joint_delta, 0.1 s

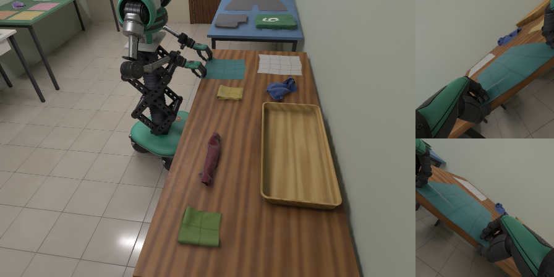R joints -2 41 -60 124 -47 -60 80, 331 -68 788, 41 5 -91, 91 10 41, 15, tips 15 33 125, 21 61 126, 4 63 125, -12 61 122, -28 63 109. L joints -32 35 -23 128 -41 -35 63, 337 158 787, 41 -4 -91, -91 10 -41, 8, tips 16 -39 122, 21 -60 124, 4 -63 125, -12 -60 122, -28 -62 109. Torso joints 300. Base. Camera 627 -1676 1680, -13 74 -66, 99 14 -3

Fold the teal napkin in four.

R496517505508505503505485t501520492i499488495m500494497r500496500l500496500 L505489488500495492492505t499508502i500502501m500504501r500500500l500500500 B500500500
